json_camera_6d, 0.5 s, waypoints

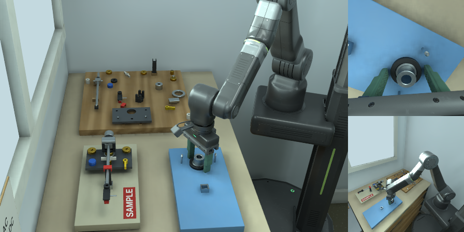R 76 139 1332, -4 83 56, -58 -47 66, 68. Base. Camera 888, 4 -83 -55
{"arm": {"position": [0.076, 0.139, 1.332], "rotation": [-0.810, 0.301, -0.502, -0.585, -0.471, 0.661], "gripper": 0.068}, "base": [0.000, 0.000, 0.000]}

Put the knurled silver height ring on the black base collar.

{"arm": {"position": [0.074, 0.089, 1.328], "rotation": [-0.808, 0.302, -0.506, -0.588, -0.470, 0.658], "gripper": 0.068}, "base": [0.000, 0.000, 0.000]}
